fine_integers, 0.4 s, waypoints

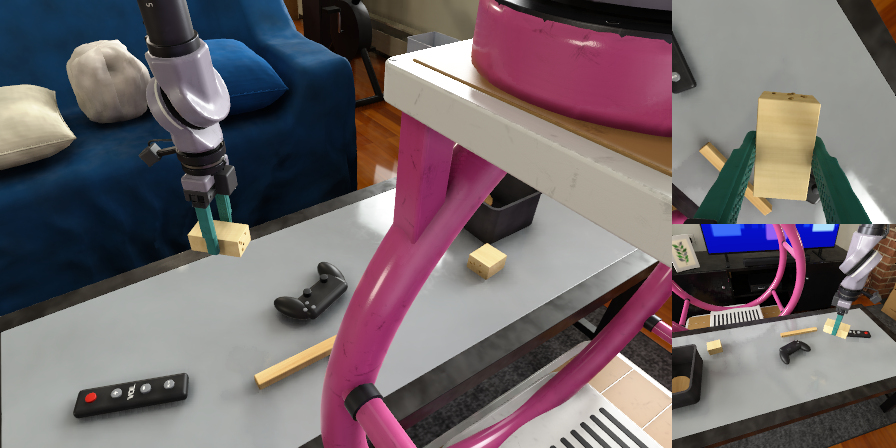R 372 -565 178, 0 0 -100, -69 -72 0, 46. Camera 495 37 662, -39 -68 -62, -86 51 -1
37173,-56457,17838,-29149,11642,-33,4598

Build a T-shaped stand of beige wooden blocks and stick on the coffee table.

44535,-65702,17940,-30355,8120,-29,3631
